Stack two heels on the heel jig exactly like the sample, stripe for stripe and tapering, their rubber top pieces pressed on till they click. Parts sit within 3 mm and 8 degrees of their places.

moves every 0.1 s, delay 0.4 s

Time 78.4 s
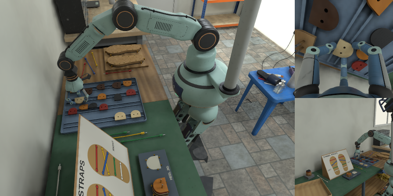C544 R408694446500600500523500403044t500471647i526515646m474515647e478580456

R500488500
R500480500
R500472500
R501461499501501500500
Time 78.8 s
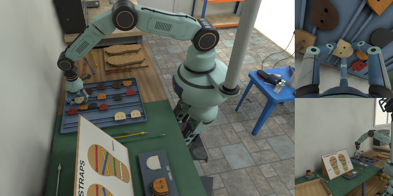C544 R408693446500600500523500403043t500471647i526515646m475515646e478580456

R504454497
R512456490500504500500
R520466483500507499500
R529478474500510499500
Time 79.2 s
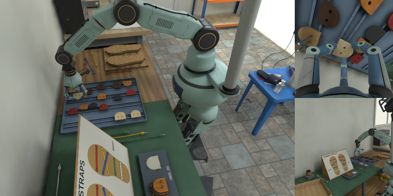C544 R408681446500600500522500402043t500471647i526515646m475515646e481572456

R537489468500513499500
R540496465500515499500
R541499464499515500500
R541500464499515500500
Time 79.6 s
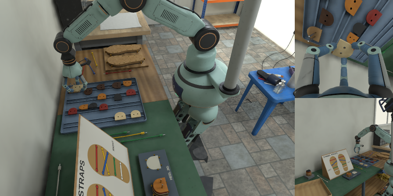C544 R416666439500600500512500401043t500471647i526515646m475515646e490558453

R542500464500515499500
R542500464500515499500
R540500465500514499500
R541500465499514499500
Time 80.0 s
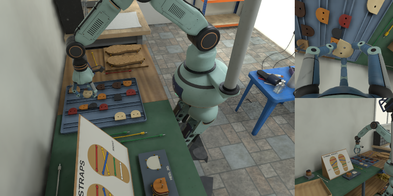C544 R434665423499600500490500401043t500471647i526515646m475515646e499548446

R541500465499515499500
R542499464500515499500
R541500465500515499500
R541500464499515500500
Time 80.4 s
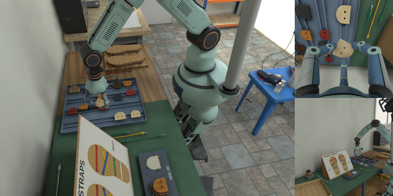C544 R454665406500600500466500406043t500471647i526515646m475515646e508542438

R540500464499515500500
R541500463500515499500
R539500463500515499500
R539500462499515499500
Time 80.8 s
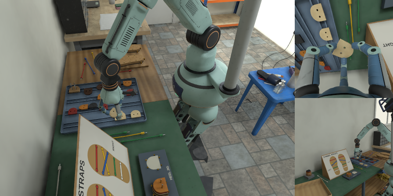C544 R472665390499600500445500416043t500471647i526515646m475515646e516539431

R539500460499515500500
R537500459499516500500
R536500458499516499500
R533500457500516499500
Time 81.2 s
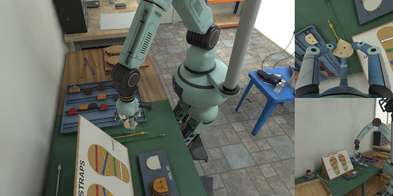C544 R490665374500600500428500431043t500471647i526515646m475515646e524538423

R531500456500516499500
R528500453499517500500i476484488m523485488
R524500451499517500500
R516500452499515500500
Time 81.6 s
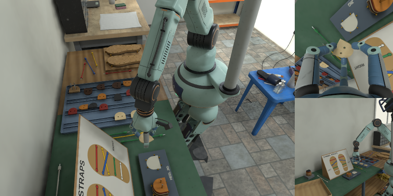C544 R505665356500600501413500450043t500471647i526515646m475515646e531541414

R509501453499514500500
R503505462499511499500
R499510474499507499500
R498512486499504500500
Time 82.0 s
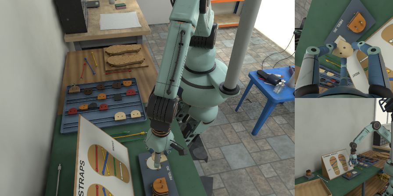C544 R513665337499600500405500470043t500471647i526515646m475515646e536548403

R499512495
R500507499
hold
hold
